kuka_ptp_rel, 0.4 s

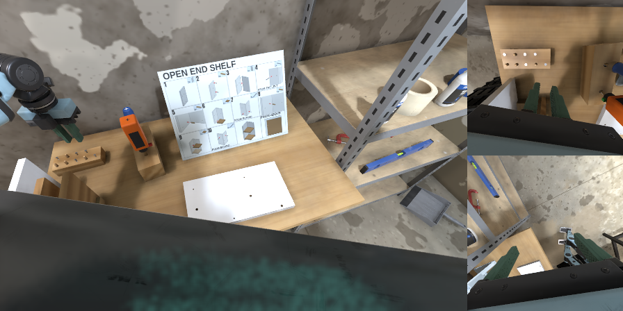R joints 105 80 -83 115 -84 102 -70, 359 -426 320, 0 -1 -100, -96 -27 0, 110. L joints 62 70 -55 83 78 -89 24, 435 536 160, -1 0 -100, 25 -97 0, 22. Torso joints 511. Base. Head 9 53. Camera 95 11 627, 59 9 -80, 15 -99 0

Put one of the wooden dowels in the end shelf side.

R: PTP_REL {A1 -0.01, A2 0.07, A3 0.01, A4 0.04, A5 0.00, A6 -0.01, A7 -0.03}
L: PTP_REL {A1 -2.28, A2 -4.89, A3 -0.76, A4 -13.49, A5 -1.93, A6 5.67, A7 -8.22}
